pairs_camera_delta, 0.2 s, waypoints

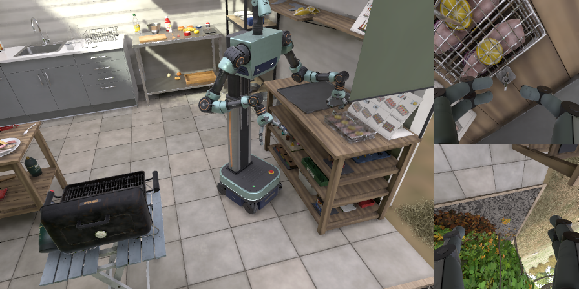R 321 -43 1586, 44 89 13, 90 -45 -2, 126, tips 0 -75 146, 12 74 147, -12 74 147. L 846 -261 1980, 6 81 59, -90 -21 39, 37, tips 0 27 130, 12 -27 130, -12 -27 131. Base. Camera 1870, -6 -81 -58

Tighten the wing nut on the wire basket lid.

R: position x=+0 y=+0 z=+0 thumb thumb_x=+0 thumb_y=+0 thumb_z=+0 index index_x=+0 index_y=+0 index_z=+0 middle middle_x=+0 middle_y=+0 middle_z=+0 | L: position x=-1 y=+11 z=+7 rotation rx=-0.2 ry=-2.4 rz=-1.7 grip=+1 thumb thumb_x=+0 thumb_y=+0 thumb_z=+0 index index_x=+0 index_y=+0 index_z=+0 middle middle_x=+0 middle_y=+0 middle_z=+0 | base forward=+0 left=+0 turn_left=+0.0
